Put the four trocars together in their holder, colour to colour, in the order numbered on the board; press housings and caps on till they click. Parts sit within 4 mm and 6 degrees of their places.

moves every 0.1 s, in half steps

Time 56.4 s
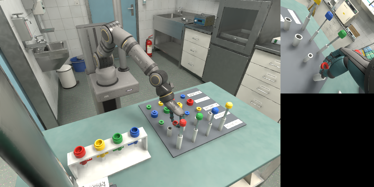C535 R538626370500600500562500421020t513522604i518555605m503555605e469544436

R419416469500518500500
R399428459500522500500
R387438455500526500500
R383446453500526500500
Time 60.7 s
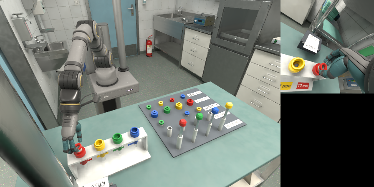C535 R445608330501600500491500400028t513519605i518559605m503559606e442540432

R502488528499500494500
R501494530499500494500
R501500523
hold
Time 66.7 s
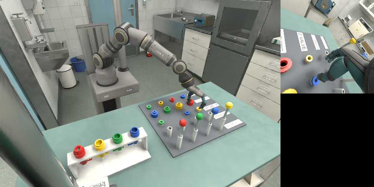C535 R572629404499600500582501443050t512508605i518571606m503570605e482548444

R574558548498484499500
R548554532
R523538516500496500500
hold
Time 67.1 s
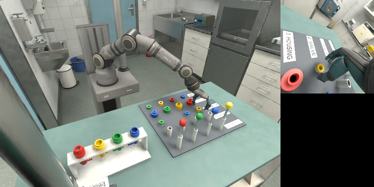C535 R581638409499600500585501447050t512508605i518571606m503570605e490556444

hold
R498500499
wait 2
R498514499t500505500i500495500m500494500
R497526500t500511500i500489500m500489500
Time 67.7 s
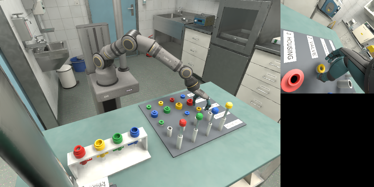C535 R581638410499600500585501448048t512509605i518570606m503569605e491557444

R497528500t500511500i500489500m500488500
R496520499t500511500i500488500m500488500
R497508498t500510500i500494500m500495500
Rt500504500i500494500m500495500
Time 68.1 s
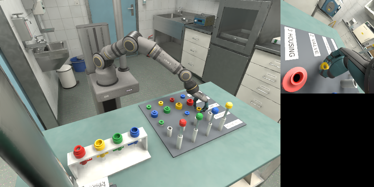C535 R581642410499600500585501448022t512522605i518556606m503556606e492558444

Rt500501499i500497499m500499499
Rt501504498i500495498m500497499
hold
Rt501506499i500496499
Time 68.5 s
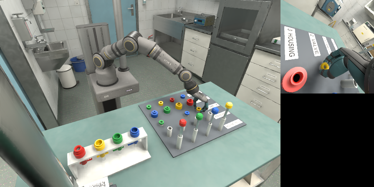C535 R581642410499600500585501448021t513521604i518555605m503555605e492558444

Rt500505500i500497500
hold
hold
Rt500505499
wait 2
R486484492
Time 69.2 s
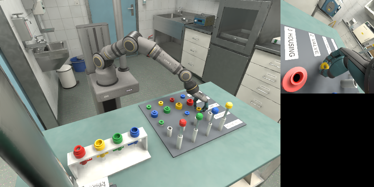C535 R581642410499600500585501448021t513522605i518555606m503555605e492558444

R473466483500504500500
R448450463498510499500
R425444446500516500500e445446490
R406442432501520498500
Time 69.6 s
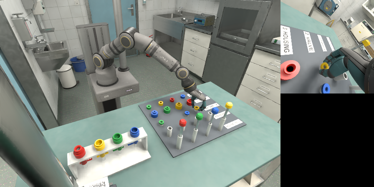C535 R574636405499600500583500444021t513521605i518555606m503555605e487552444

R396440425501522498500
R392440424500524500500
R392440424500526500500i500496499
R390440423502526501500
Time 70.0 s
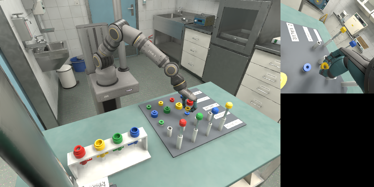C535 R557626393500600500575500433021t513521605i518555606m503555605e475543443

R390440423500526500500
R389442422502528501500i499497499
R390442423500528500500
R391442422500528500500
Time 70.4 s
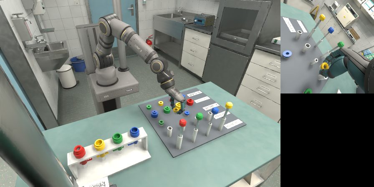C535 R539617380501600500563500423021t513521605i518555606m503555605e465537444

R389444422499528502500
R386450423499530502500
R383458423502530501500
R381464426500530500500
